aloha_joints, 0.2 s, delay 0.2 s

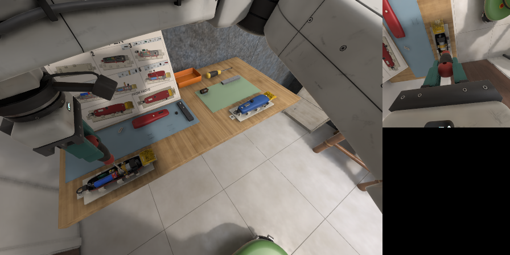R joints 16 102 -83 118 103 -88 12, 713 287 1058, 0 3 -100, -100 -3 0, 31. Torso joints 392. Base. Head -28 54. Camera 506 161 1303, 51 -27 -81, -47 -88 0
[0.279, 1.774, -1.456, 2.067, 1.795, -1.544, 0.203, 0.33, 0.392, 0.000, 0.000, 0.000, -0.488, 0.950]

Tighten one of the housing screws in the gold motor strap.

[0.273, 1.860, -1.523, 2.081, 1.820, -1.456, 1.168, 0.23, 0.391, 0.000, 0.000, 0.000, -0.488, 0.950]
